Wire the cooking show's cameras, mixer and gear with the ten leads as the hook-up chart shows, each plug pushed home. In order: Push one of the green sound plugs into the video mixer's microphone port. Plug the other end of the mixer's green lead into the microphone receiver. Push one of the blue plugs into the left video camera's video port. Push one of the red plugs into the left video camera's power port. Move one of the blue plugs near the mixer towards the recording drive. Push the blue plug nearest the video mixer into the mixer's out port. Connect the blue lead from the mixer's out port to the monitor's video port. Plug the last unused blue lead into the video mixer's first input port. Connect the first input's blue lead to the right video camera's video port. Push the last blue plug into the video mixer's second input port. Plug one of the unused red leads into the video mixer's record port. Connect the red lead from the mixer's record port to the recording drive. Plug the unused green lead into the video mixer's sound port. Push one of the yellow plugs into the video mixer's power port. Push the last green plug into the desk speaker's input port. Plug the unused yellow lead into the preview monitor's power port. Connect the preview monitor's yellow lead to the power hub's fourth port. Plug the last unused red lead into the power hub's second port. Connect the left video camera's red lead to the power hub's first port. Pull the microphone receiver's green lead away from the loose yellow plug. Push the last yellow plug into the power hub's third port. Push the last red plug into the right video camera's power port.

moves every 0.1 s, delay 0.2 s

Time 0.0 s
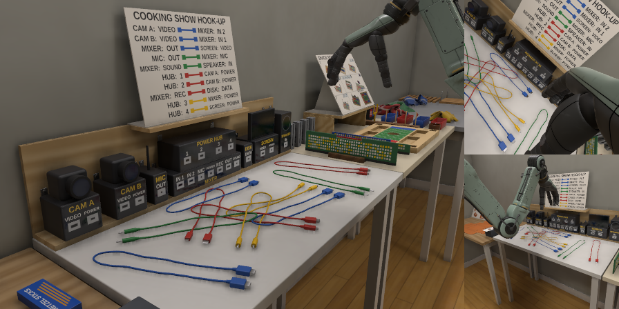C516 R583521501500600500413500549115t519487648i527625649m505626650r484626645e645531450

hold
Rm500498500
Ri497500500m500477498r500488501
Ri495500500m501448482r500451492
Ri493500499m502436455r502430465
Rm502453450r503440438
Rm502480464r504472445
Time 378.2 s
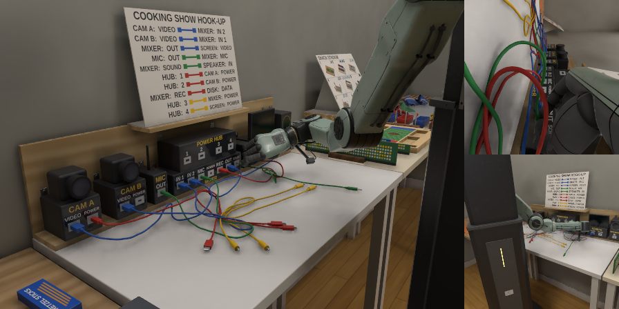C516 R511593555424556533447477418000t522545629i524566632m508555575r486552567e579547480

R497500501
Rt502513492i503487492m500499501
R499500501t502515491i503485491
Rt503518489i504483489
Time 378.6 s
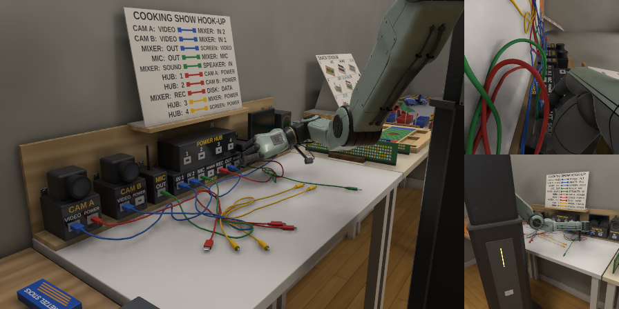C516 R510593556424555534447477418000t523545629i525566632m508555575r486552567e578546481

Rt502515491i502485490
Rt502519489i503481488
R498500502t503521487i505480486
R496500504t503523485i505478484
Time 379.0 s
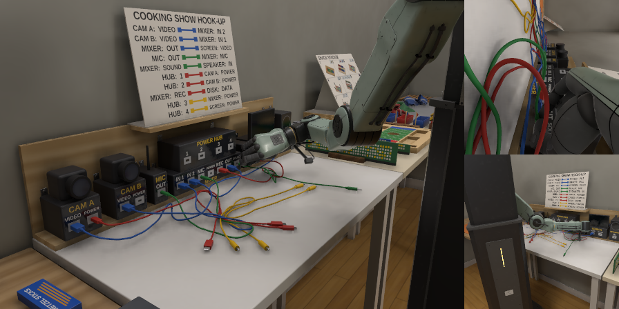C516 R510593556424555534447477418000t523545629i525566632m508554576r486552567e578546481

R494499505t504524484i506477483
R492499506
R492500506
R492500506
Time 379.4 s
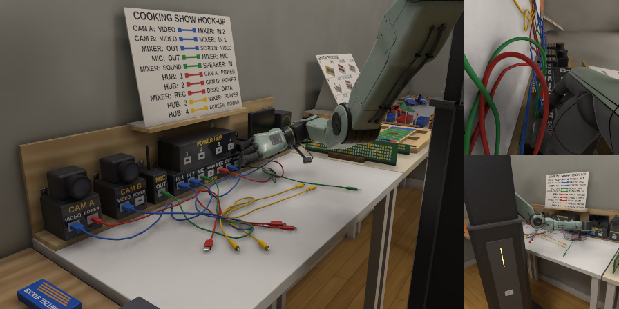C516 R509593557424555533447477418000t523545629i525566632m508554576r486552567e577545482

hold
Rt502523486
R494501505
hold
hold
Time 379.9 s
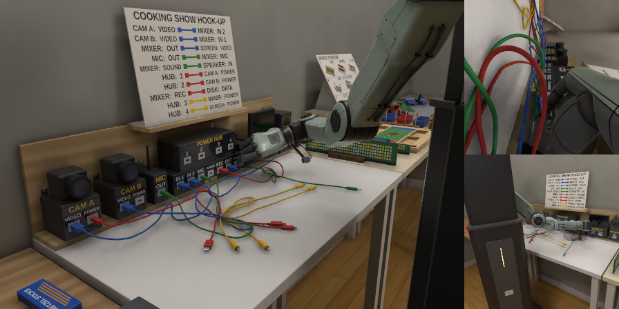C516 R508593557424556533447477418000t525546628i524567632m508554576r486552567e577544484

R493501506
R493501507
R492500508
R493501507
R494501505
hold
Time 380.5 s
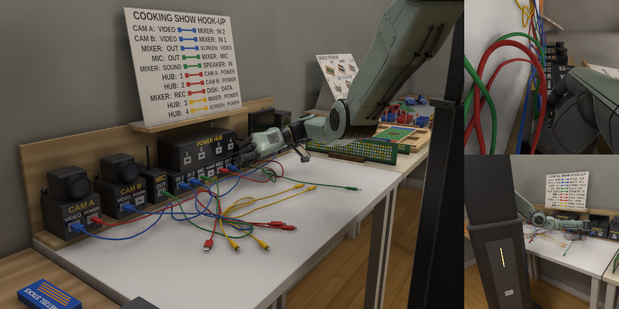C516 R507593558424556533448477418000t525546627i524567632m508554576r486552567e576543485

hold
R495501504t500512494i503487492
R496501504t500499500i500499500
R497501503i499500500
R499501500i499500500
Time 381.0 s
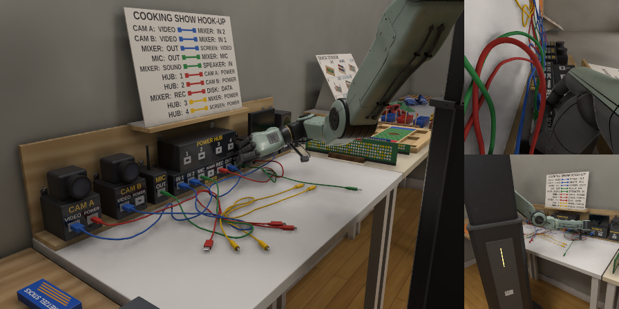C516 R507592558424556533447477418000t525546627i525567632m508554576r486552567e576543485

R501500498t500498500i499501499
R503498498t500498500i500502500
R503493498t500495500i499506499m500500501r500500501
R504490496t499492501i499508499m500499506r500498506
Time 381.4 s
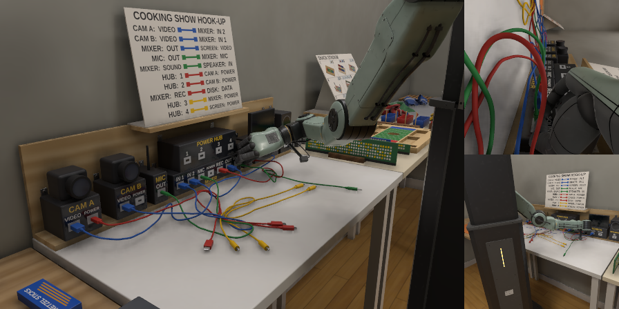C516 R507593559424556534447477418000t525545627i525568632m508554576r486552567e576543485

R509487491t498494501m500500507r500497508
R513486485499501499500t498497501m500500507r500497508
R510489480499502496500m500500507r500499506
R505494475498504493500m500499506r500500504
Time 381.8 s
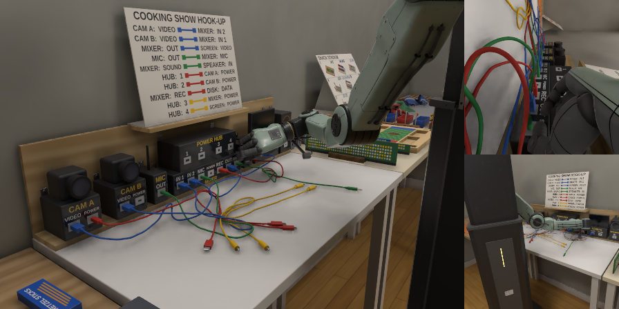C516 R509588557424556534447477418007t524538628i524575631m508553581r486549573e578547481

R501497473497505491500i500499500
R499499470496506490500
R498499467495507488500m500500501r500500501
R497500464494508487500
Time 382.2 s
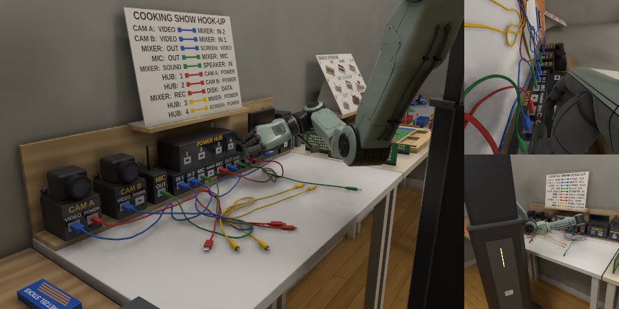C516 R513585546432564536440481422008t523538628i523576631m508552588r486548579e579556467

R495500458492509486500
R494501453490510485500
R492501452487511485500
R490502452485511485500
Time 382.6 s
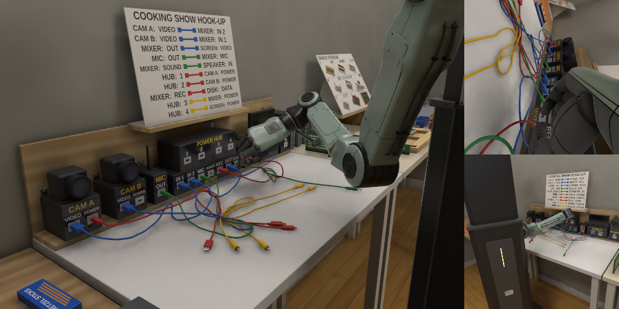C516 R512586530452580537427488433007t523538629i524575631m508552589r486548580e578563452

R488502452484511486500
R488502453483512488500
R488503453482512489500
R489503452481511490500
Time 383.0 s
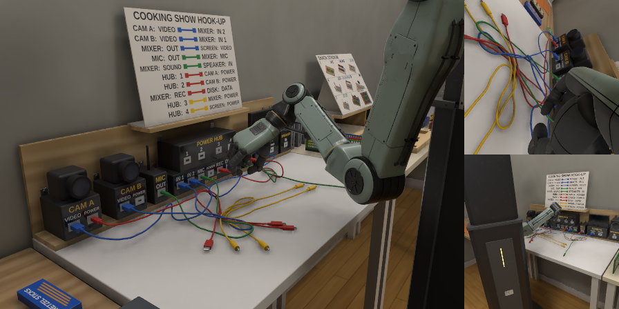C516 R509587508478594525414494449007t523538628i524575631m508552589r486548580e576567440

R490503452482510491500
R490505452483509492500
R491507451484507493500
R492508451484505495500
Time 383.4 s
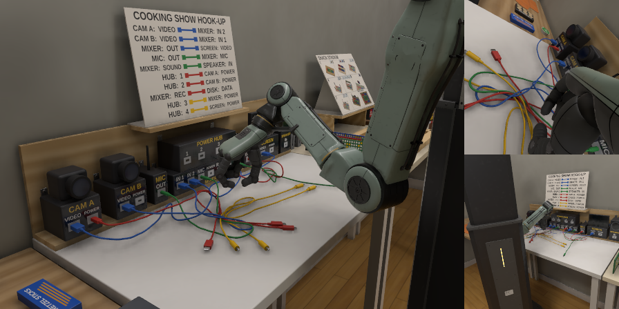C516 R505589485497600500406497467007t523538628i524575631m508552589r486548580e575568434

R493508452484504496500
R494509452485503495500
R496511457486500495500
R498514463487497496500
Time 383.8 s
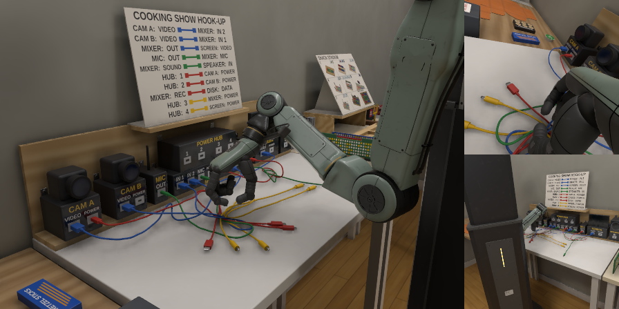C516 R501592462505597477403500476007t523538628i524575631m508552589r486548580e577569426

R500514474490495498500
R502511485493494499500
R501506494
R500502499499499500500
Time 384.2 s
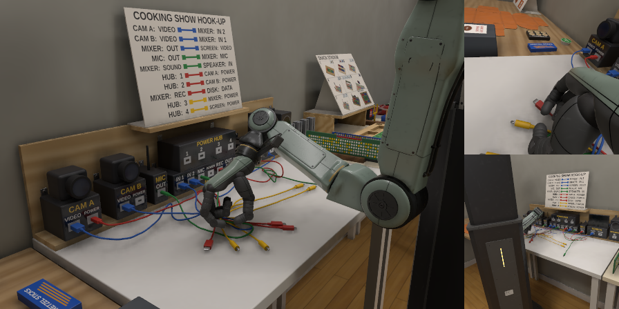C516 R500597445513591460404502472007t523538628i524575631m508552589r486548580e579570422

hold
hold
R501504498500499500500t500499500i500501500
R502508495500498500500
